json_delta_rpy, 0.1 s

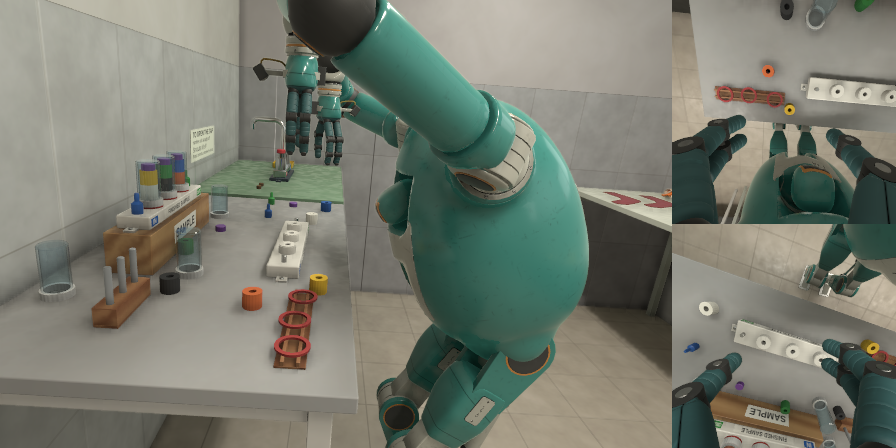R 301 -230 246, 0 -1 -100, -32 95 -1, 88, tips 0 -56 146, 12 50 147, -12 50 147. L 359 79 306, 0 0 -100, 0 -100 0, 89, tips 0 56 146, 12 -50 147, -12 -50 147. Base. Camera 329 873 386, -6 -96 -28, -100 4 7

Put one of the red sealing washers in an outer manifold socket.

{"right": {"position": {"x": 2.1, "y": 21.9, "z": -10.4}, "rotation": {"roll": 0.2, "pitch": 0.1, "yaw": 3.7}, "grip": 0.63, "index": {"index_x": 0.0, "index_y": -1.9, "index_z": -0.2}, "middle": {"middle_x": 0.0, "middle_y": -1.9, "middle_z": -0.2}}, "left": {"position": {"x": -3.3, "y": 20.1, "z": -11.1}, "grip": 0.64}}
